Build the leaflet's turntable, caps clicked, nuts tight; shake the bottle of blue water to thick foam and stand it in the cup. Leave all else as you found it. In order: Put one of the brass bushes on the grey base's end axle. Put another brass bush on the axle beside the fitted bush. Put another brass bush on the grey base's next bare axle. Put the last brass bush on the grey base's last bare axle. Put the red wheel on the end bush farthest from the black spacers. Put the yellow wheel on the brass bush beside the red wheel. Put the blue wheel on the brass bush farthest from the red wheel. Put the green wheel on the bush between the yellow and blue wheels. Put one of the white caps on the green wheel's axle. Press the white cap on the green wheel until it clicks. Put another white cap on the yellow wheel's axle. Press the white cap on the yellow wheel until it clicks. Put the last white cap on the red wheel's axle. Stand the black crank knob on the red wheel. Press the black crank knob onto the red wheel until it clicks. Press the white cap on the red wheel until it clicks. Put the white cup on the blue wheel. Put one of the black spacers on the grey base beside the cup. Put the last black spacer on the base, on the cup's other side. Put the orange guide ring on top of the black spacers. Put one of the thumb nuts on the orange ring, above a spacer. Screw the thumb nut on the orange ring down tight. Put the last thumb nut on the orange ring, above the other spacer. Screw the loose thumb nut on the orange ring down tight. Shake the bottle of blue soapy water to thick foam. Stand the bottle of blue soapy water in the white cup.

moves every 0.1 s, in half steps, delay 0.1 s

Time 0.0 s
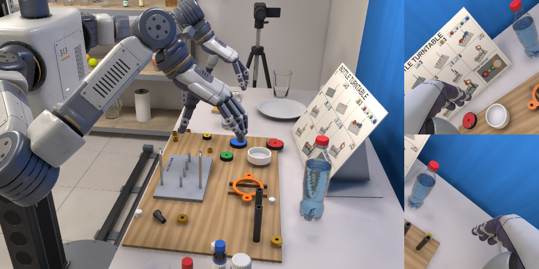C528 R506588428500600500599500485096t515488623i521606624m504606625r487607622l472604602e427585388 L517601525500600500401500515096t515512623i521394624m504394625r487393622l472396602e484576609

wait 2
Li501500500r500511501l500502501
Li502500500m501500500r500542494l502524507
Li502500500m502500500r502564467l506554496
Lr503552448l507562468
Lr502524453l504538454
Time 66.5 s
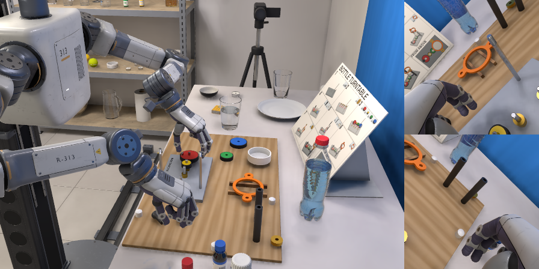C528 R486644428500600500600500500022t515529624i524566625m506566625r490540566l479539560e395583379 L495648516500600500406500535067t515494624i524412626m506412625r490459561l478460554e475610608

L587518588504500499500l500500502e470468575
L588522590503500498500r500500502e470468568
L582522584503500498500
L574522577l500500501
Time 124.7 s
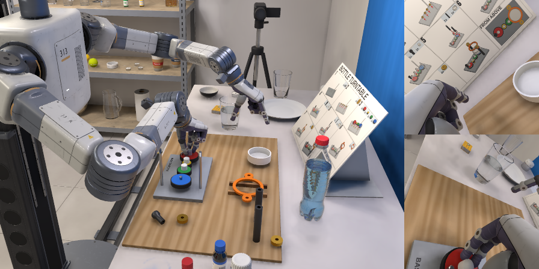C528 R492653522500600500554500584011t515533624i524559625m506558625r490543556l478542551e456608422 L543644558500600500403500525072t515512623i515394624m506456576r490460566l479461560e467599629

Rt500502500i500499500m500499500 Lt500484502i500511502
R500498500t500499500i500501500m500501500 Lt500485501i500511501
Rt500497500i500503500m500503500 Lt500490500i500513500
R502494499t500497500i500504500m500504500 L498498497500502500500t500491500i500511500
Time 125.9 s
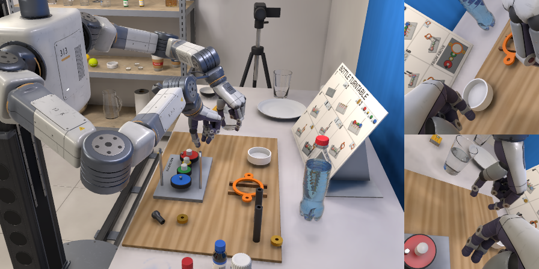C528 R504638508500600500566500575021t515529624i524565625m506565625r490541561l479539556e455598414 L522641540504600505425499566022t515480625i515428626m506457574r490460566l479461560e467599628

R569488390500536500500 L408508408505568494500t500499500i500501500m500499500r500499500l500501500
R561486383500536500500l500500501 L410506404505568494500m500500501r500500501l500500501
R548486378500534500500 L415506398505568494500i499496501r500500501l500500501
R536484374500534500500 L422508394503568493500t500501500
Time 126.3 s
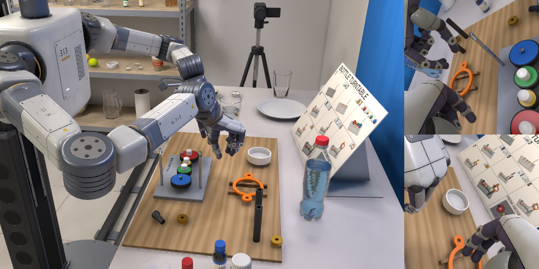C528 R518635486500600500583500556022t515529624i524565625m506565625r490540566l479539559e449595406 L503643521511599507464498593018t515476624i516431625m506456573r490460566l478461559e472601621

R522484376500534500500 L428508389501568492500
R513484383500532500500e455478458 L433508388501568492500
R506486398497528500500 L439506386500566493500
R507488409497524500500 L445506385499568491500
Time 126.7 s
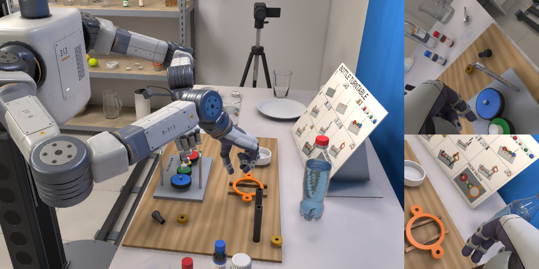C528 R524632461500600501594500535022t515529624i524565625m506565625r490540566l479539560e439592397 L489645498519598502511496599019t515477624i515429625m506457574r490460566l478461560e481603603

R504492423500520500500 L449506384497568492500e524494382
R505496435500516500500 L452508387497564492500
R502504452500512500500 L457512398495558493500
R501508467 L462518412495552493500
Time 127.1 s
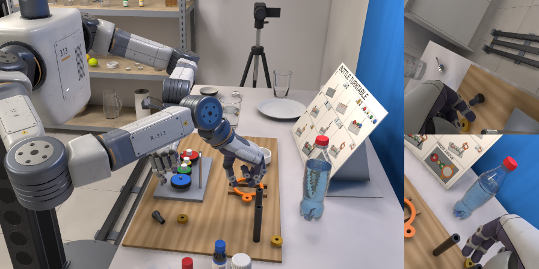C528 R525630444500600500598500520022t515528624i524565625m506565625r490540566l479539560e433589392 L478646475523597491554495584019t515477624i515429625m506457574r490460566l478461560e486603579

R501506484 L473528434497538495500
R501502494 L480534451498526497500
L489538471499514498500
L494532485
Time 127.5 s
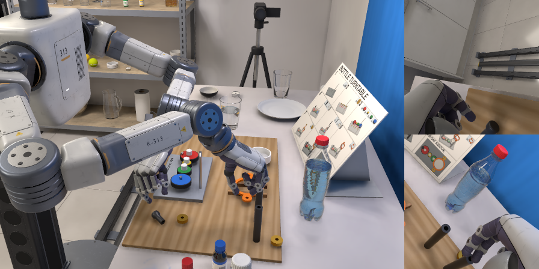C528 R525631440500600500598500518022t515528624i524565625m506565625r490540566l479539560e431589391 L472651459522596483576494565019t515477624i515429625m506457574r490460566l478461560e484605562

L497522495
L500508500
hold
hold
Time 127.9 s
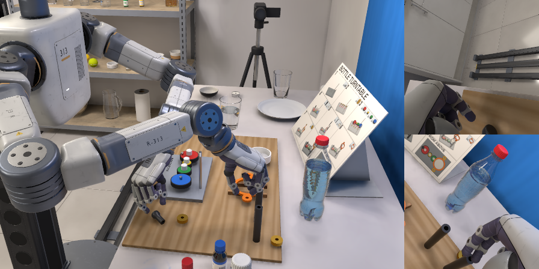C528 R525631440500600500598500518022t515528624i524565625m506565625r490540566l479539560e431589391 L471656457522596482578494563019t515477624i515429625m506457574r490460566l478461560e483608560

hold
L500498500500498500500
L500500503500496497500
L500502503
L500508503502498499500
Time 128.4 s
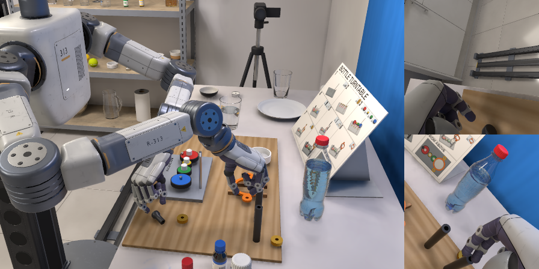C528 R525631440500600500598500518022t515528624i524565625m506565625r490540566l479539560e431589391 L471656458523596482576493564019t515477624i515429625m506457574r490460566l478461560e483608560

L501510502
L500512500
L500512500
L498512501
